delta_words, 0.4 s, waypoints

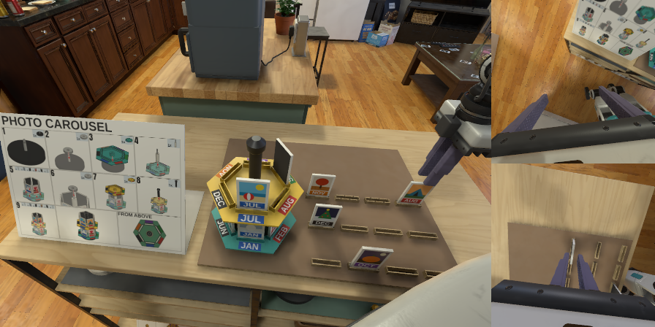R 434 420 393, 0 100 0, -11 0 -99, 21. L -472 173 58, 0 100 0, 90 0 44, 128. Base. Head -26 44. Camera 1349, 0 69 72, 100 0 0

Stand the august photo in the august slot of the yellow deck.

R right 4 down 2 away 1 tipaway 0 L right 0 B499500500
